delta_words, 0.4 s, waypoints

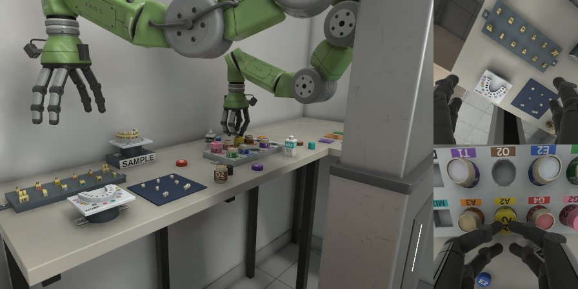R 70 237 1063, 0 100 1, -71 1 -70, 6, tips 19 -11 144, 18 11 144, -18 12 146, -18 -12 146. L -301 95 620, 0 100 0, 23 0 97, 126, tips 18 74 147, 18 -74 147, -18 -74 147, -18 74 147. Base. Camera 304, 0 26 97, 100 -1 0

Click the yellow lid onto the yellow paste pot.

R right 1 down 14 near 1 tipaway 0 close 6t500505499i500491498m500489496r500511495 L left 1 away 2 tipaway 0 B500500500
